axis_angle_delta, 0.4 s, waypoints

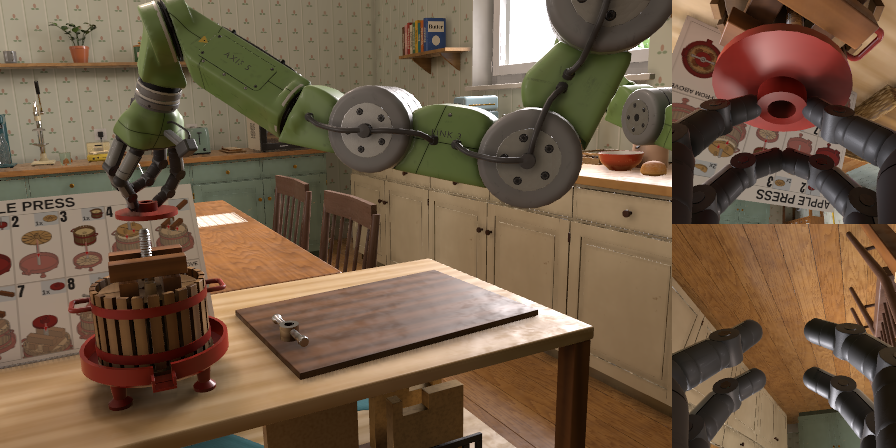R 548 -466 281, 36 -21 -91, 50 86 0, 26, tips 19 -21 146, 18 21 146, -18 21 147, -18 -21 146. L 645 480 293, 46 10 -88, -22 98 0, 24, tips 18 18 146, 18 -22 146, -18 -6 141, -18 4 141. Base. Camera -209 774 413, 77 -60 -21, -62 -78 -4

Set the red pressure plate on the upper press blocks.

right gripper: 2.6; thumb: 0.0 0.0 0.1; index: 0.0 0.1 0.1; middle: 0.0 0.0 0.0; ring: 0.0 0.0 0.0
left position: -0.4 1.0 -0.6; rotation: 0.19 0.13 0.97 0.5; gripper: 1.0; thumb: 0.0 -2.8 -1.5; index: 0.0 4.1 -2.3; middle: 0.0 2.3 -1.4; ring: 0.0 -2.3 -1.5
base: 0.0 0.0 0.0
